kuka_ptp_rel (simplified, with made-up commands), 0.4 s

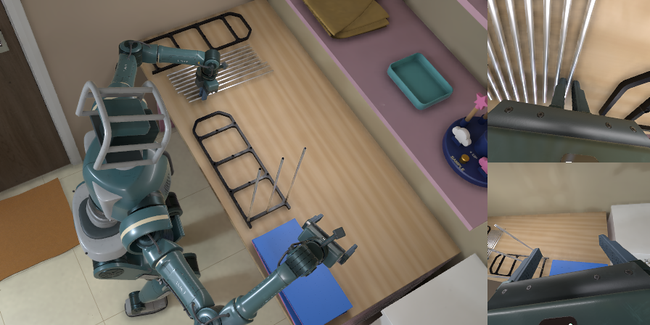R joints 111 75 -69 87 -76 77 -9, 513 -413 446, 74 36 -57, 44 -90 0, 110. L joints 46 70 -53 93 -100 94 28, 400 429 14, -16 -3 -99, 15 -99 0, 13. Torso joints 309. Base. Camera 8 -785 1728, 23 44 -87, 94 -32 8

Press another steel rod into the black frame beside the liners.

R: PTP_REL {A1 0.00, A2 -0.09, A3 -0.01, A4 -0.05, A5 -0.05, A6 0.01, A7 0.03}
L: PTP_REL {A1 -0.23, A2 -0.05, A3 -0.09, A4 -0.30, A5 -0.10, A6 -0.46, A7 -0.29}
L: GRIP(0.0)
